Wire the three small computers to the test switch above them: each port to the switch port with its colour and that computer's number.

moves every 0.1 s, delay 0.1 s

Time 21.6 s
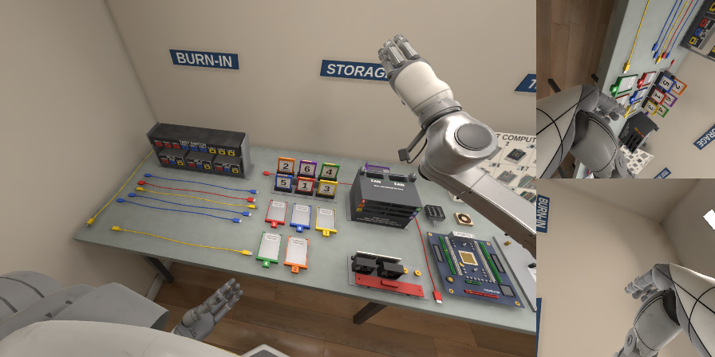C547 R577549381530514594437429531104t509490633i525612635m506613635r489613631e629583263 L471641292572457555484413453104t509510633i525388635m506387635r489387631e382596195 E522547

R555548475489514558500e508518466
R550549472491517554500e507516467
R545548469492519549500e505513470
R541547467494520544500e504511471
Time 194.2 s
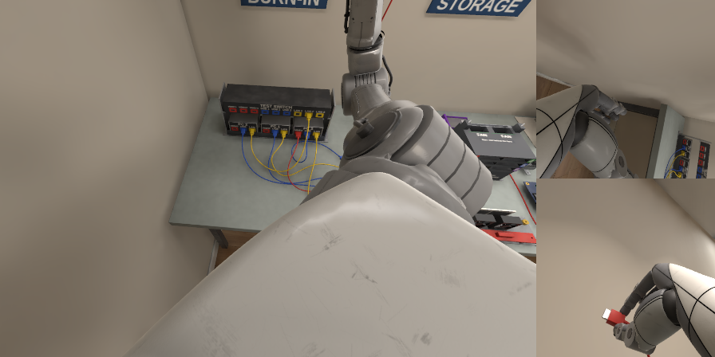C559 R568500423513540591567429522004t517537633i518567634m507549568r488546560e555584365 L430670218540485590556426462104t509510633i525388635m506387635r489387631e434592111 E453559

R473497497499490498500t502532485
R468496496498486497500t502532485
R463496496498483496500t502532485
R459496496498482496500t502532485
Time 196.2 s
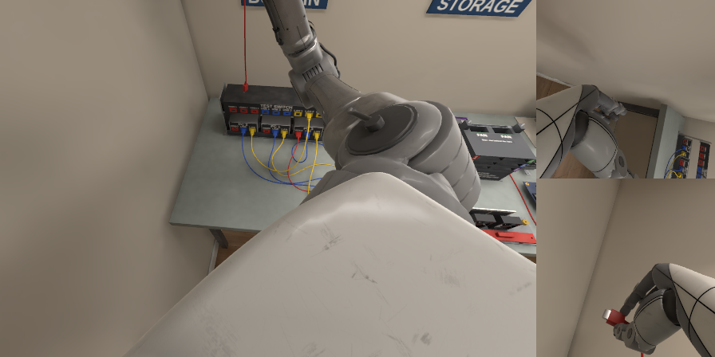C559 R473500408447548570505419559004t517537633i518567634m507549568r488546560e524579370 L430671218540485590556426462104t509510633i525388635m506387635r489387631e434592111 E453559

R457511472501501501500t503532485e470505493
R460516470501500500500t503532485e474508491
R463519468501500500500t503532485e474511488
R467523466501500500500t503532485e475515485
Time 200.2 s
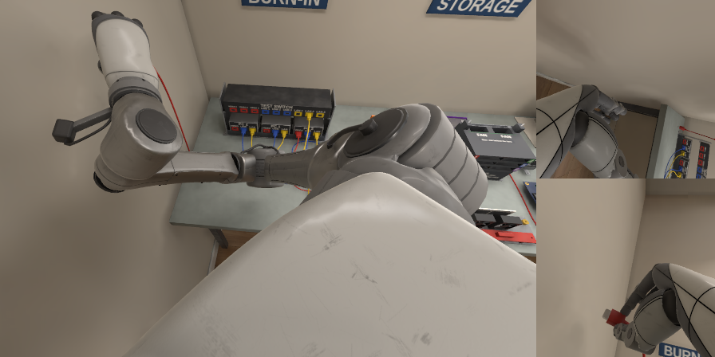C559 R430549350450542576510416553004t516537633i517567634m507549568r488546560e496617332 L430670218540485590556426462104t509510633i525388635m506387635r489387631e435592111 E453559

R502508500t503532485
R503518500t503531485e516508498
R507528500499500501500t503531485e526513495
R511535499497500502500t503532486e533518489
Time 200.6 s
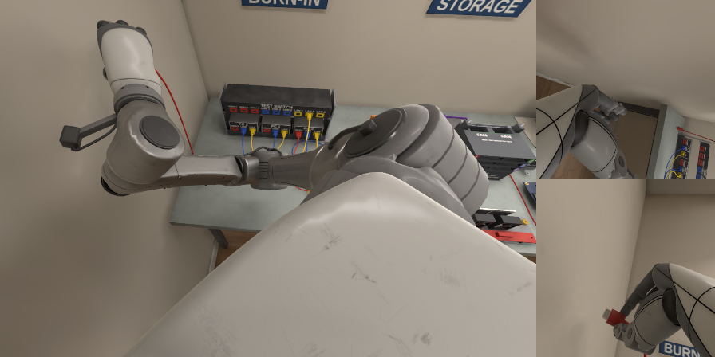C559 R431553350450542576510416553004t516537633i517567634m507549568r488546560e500619331 L430670218540484590556426462104t509510633i525388635m506387635r489387631e435592111 E453559

R519539497493499506500t503532486e539522483
R526540496489498511500t503532485e545523478
R530536496488498513500t503532485e548521476
R532534497487498512500t503532485e551517476
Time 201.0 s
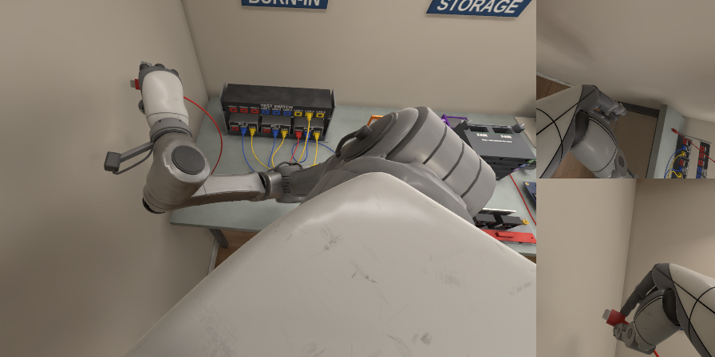C559 R437570348445544571517423561004t516537633i517566634m507549568r488546560e518628324 L430670218540485590556426462104t509510633i525388635m506387635r489387631e435592111 E453559

R533536499487498511500t503532485e555513476
R534538501487498509500t503532485e559508477
R533540503488500504500t503532485e557503479
R533541506489501500500t503532485e553498481
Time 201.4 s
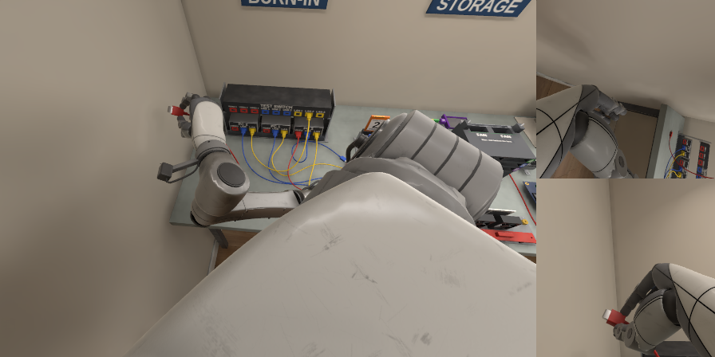C559 R451586347435547560526440575004t516537633i517567634m507549568r488546560e542634314 L430670218540484590556426462104t509510633i525388635m506387635r489387631e434592111 E453559

R530542509489502498500t503532485e550494484
R528543511488502497500t503532485e544492486
R524544514488504497500t503532485e534492488
R521544517488506496500t503532485e521495490
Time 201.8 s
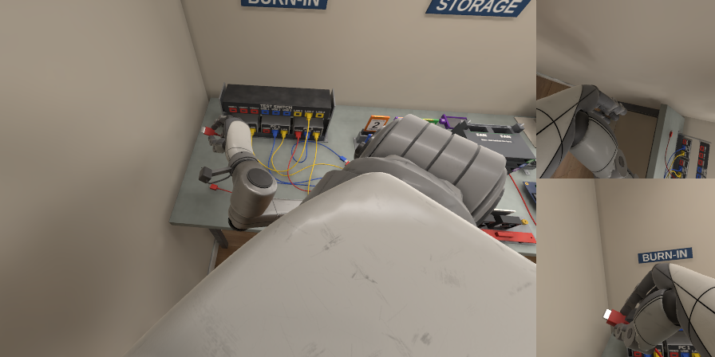C559 R464606351437557552527453584004t516537633i517567634m507549568r488546560e565632307 L430671218540485590556426462104t509510633i525388635m506387635r489387631e434592111 E453559

R515539518488509493500t503532485e502501493
R509533518489511492500t503532485e485507495
R505530518488512492500t503532485e475510497
R503529519488513492500t503532485e470510500
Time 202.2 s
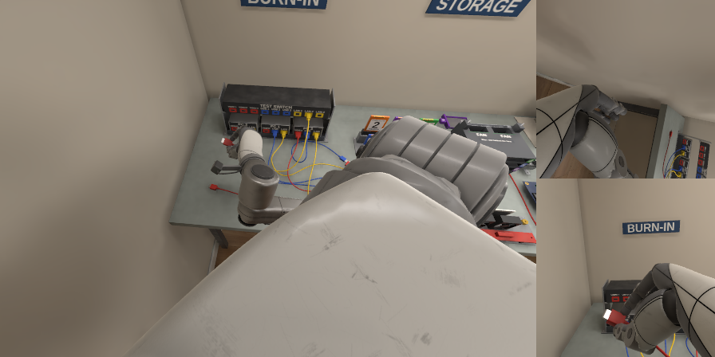C559 R471624358448571548534466588004t516537633i517567634m507549568r488546560e568631303 L430670218540485590556426462104t509510633i525388635m506387635r489387631e434592111 E453559

R501527520488513493500t503532485e467509502
R499526520487513494500t503532485e465507503
R498524520487514495500t503532485e464506504
R498523520488515496500t503532485e463505505
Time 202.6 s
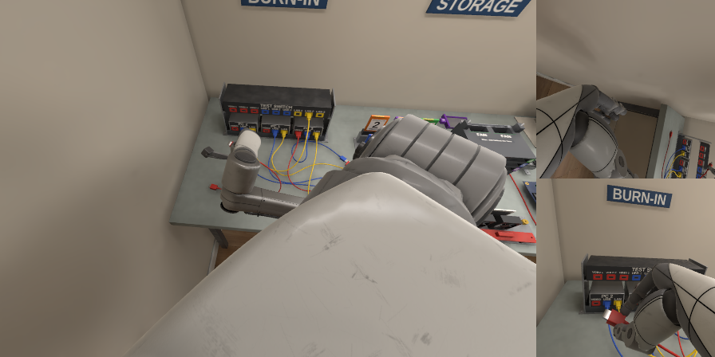C559 R472637367464584541548479585004t516537633i517567634m507549568r488546560e555635304 L430670218540485590556426462104t509510633i525388635m506387635r489387631e434592111 E453559

R497520517491516497500t503532485e461505500
R496516515493517498500t503532485e459504497
R495513513494517498500t503532485e459502499
R494512512495518498500t503532485i506467483e458500498
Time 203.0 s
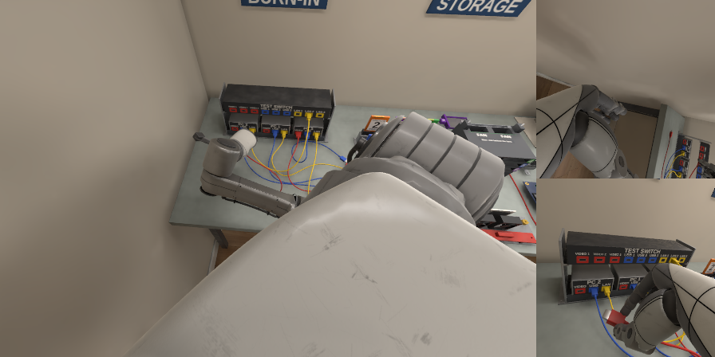C559 R471647374477591535567489573004t516537633i517567634m507549568r488546560e538637304 L430671218540485590556426462104t509510633i525388635m506387635r489387631e434592111 E453559

R494511511496518499500t503532485e459498499
R494511512496518499500t503532485
R494510512496518499500t502532485
R494510513496518500500t502532485
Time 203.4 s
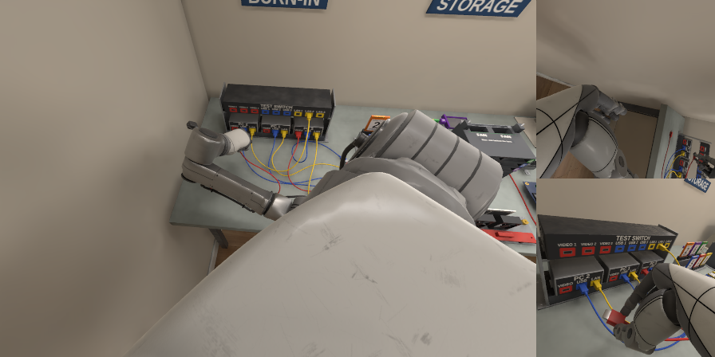C559 R469652380489594533584492553004t516537633i517566634m507549568r488546560e521636304 L430670218540485590556426462104t509510633i525388635m506387635r489387631e434592111 E453559

R494510514496518500500t502532485
R493509514496518500500t502532485e462487508
R493509514496518501500t502532485e460484507
R494510514496518501500t502532485e462482509
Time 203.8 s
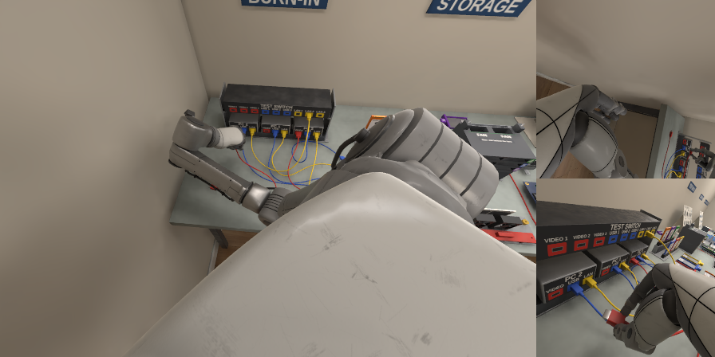C559 R465657385497596528596494528004t516537633i517566634m507549568r488546560e505631308 L430670218540485590556426462104t509510633i525388635m506387635r489387631e434592111 E453559

R494511516496518502500t502532485e466480515
R494512517497518502500t502532485
R495513519498517501500t502532485
R495514521498514501500t502532485
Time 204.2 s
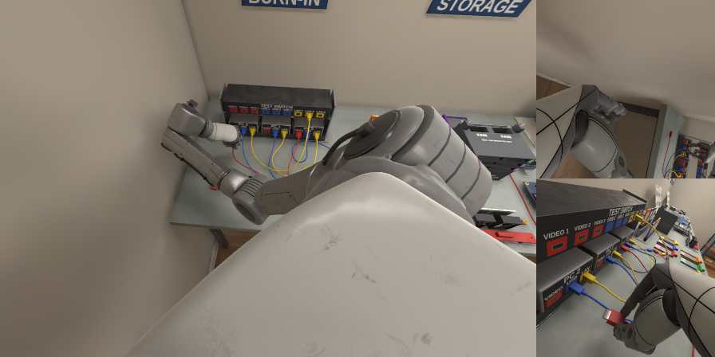C559 R463663392503597522600497500004t516537633i517566634m507549568r488546560e490623314 L430670218540485590556426462104t509510633i525388635m506387635r489387631e435592111 E453559

R497513518499510501500t502532485
R498511514500507501500t502532485
R500506508t502532485
Rt502532485
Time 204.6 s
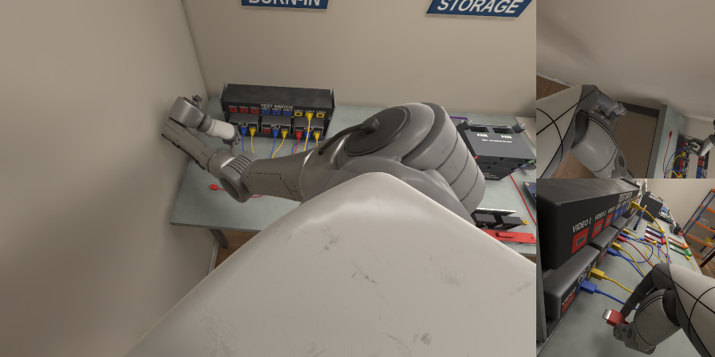C559 R460669400506598520599498483004t516537633i517566634m507549568r488546560e482613324 L430670218540485590556426462104t509510633i525388635m506387635r489387631e435592110 E453559

Rt502532485
Rt502532485
Rt502532485
Rt502532485
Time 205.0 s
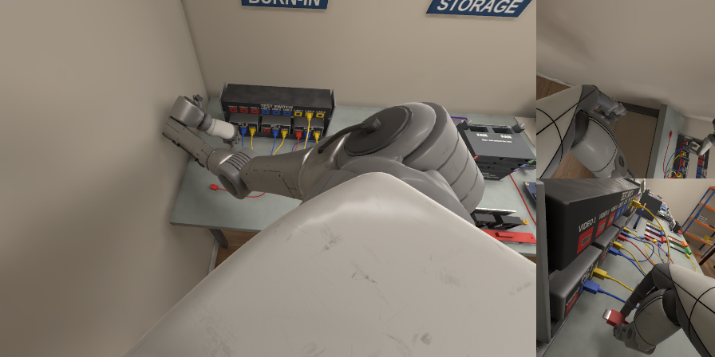C559 R460669400505598520598498483004t516537633i517566634m507549568r488546560e482612325 L430670218540485590556426462104t509510633i525388635m506387635r489387631e435592111 E453559

Rt502532485
R501499500t502532485
Rt502532485
Rt502532485
Rt502532485
Rt502532485
R501500505500499500500t502532485
R502499514500497500500t502532485
R503499520501496500500t502532485
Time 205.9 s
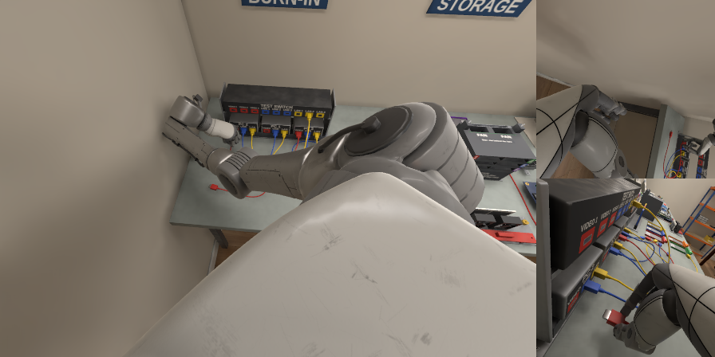C559 R460669401505598520599498484004t516537633i517566634m507549568r488546560e482612326 L430670218540485590556426462104t509510633i525388635m506387635r489387631e435592111 E453559

R504499522501496500500t502532485
R503499519500496500500t502532485
R503499513t502532485
R502499507t502532486
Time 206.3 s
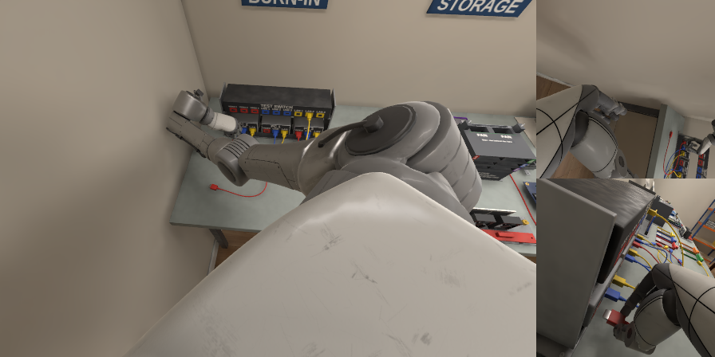C559 R461669410505598521599497489004t516537633i517566634m507549568r488546560e481607332 L430670218540485590556426462104t509510633i525388635m506387635r489387631e435592110 E453559

R502499505t502532486
R502499504t502532485
R502499504t502532485
R502499504t502532485
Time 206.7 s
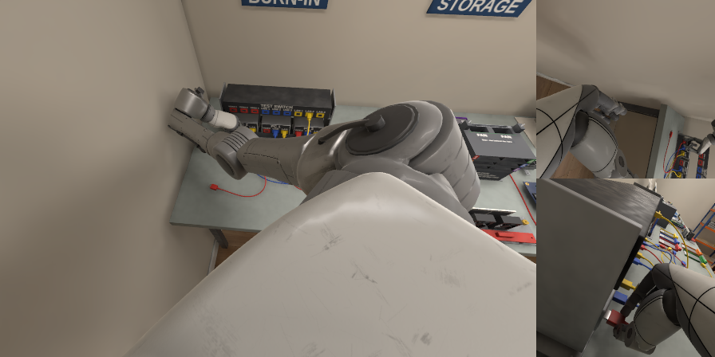C559 R461669413504598521599498490005t516537633i517566634m507549568r488546560e480604334 L431670218540484590556426462104t509510633i525388635m506387635r489387631e435592111 E453559

R502500505t502532485
R503501505t502532485
R503500506t502532485
R503500506t502533485
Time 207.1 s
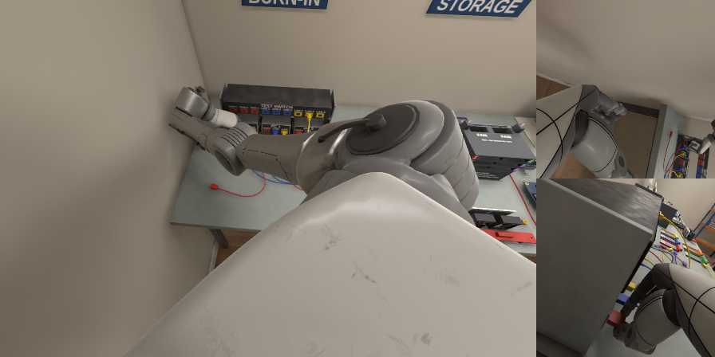C559 R461669415504598521599498490005t516537633i517566634m507549568r488546560e480602336 L430671218540484590556426462104t509510633i525388635m506387635r489387631e435592111 E453559

R503500506t501532485
R504500507t502532485
Rt501532485
Rt501533485
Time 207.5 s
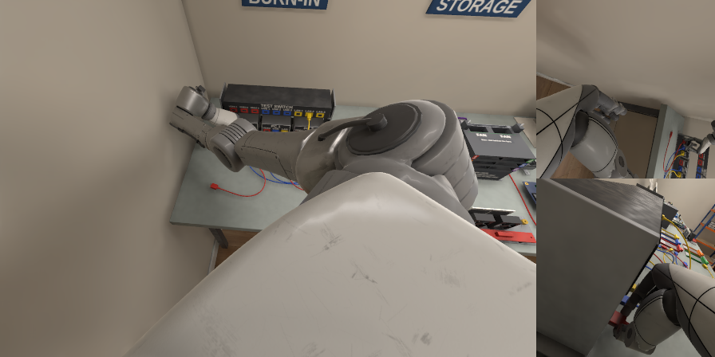C559 R462669416504598520599498490005t516536633i517566634m507549568r488546560e479600339 L430671219540484590556426462104t509510633i525388635m506387635r489387631e435592112 E453559

Rt501533485
Rt504534484i506469485
Rt504534484
Rt504534484
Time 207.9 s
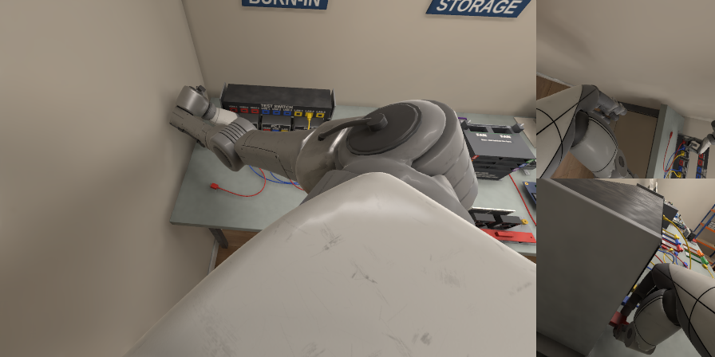C559 R462669416504598520599498490005t516537633i517566634m507549568r488546560e479600339 L431671219540484590556426462104t509510633i525388635m506387635r489387631e435592112 E453559

Rt504534484
Rt504534484
Rt504534484
Rt504534484
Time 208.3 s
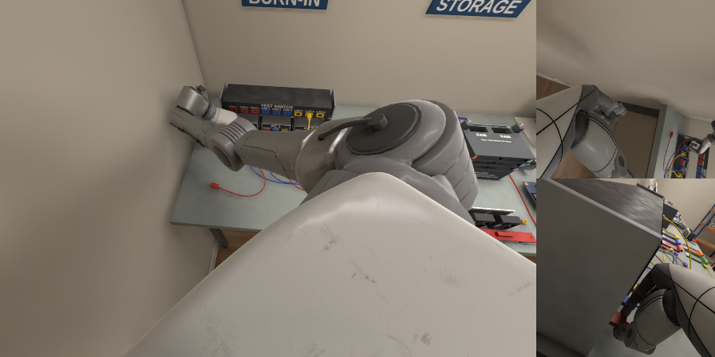C559 R462669416504598520599498490005t516537633i517566634m507549568r488546560e479600339 L431671219540484590556426462104t509510633i525388635m506387635r489387631e435592112 E453559

Rt504534484
Rt504534484
Rt504534484
Rt504534484
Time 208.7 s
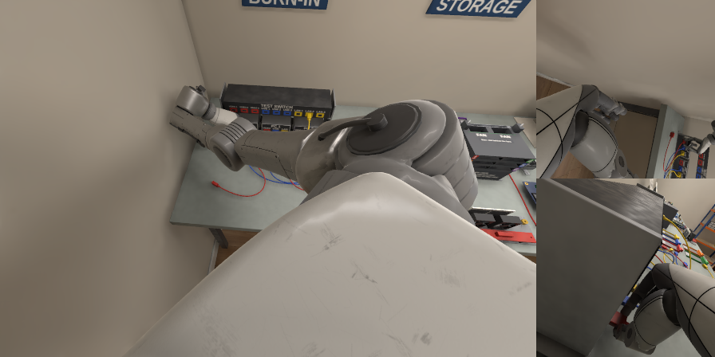C559 R462669416504598520599498490005t516537633i517566634m507549568r488546560e479600339 L431671219540484590556426462104t509510633i525388635m506387635r489387631e435592112 E453559

Rt503529487i505473488
R503501503t501513496i502488496
R503501500t500499500i500500501
R503500499i500501500
hold
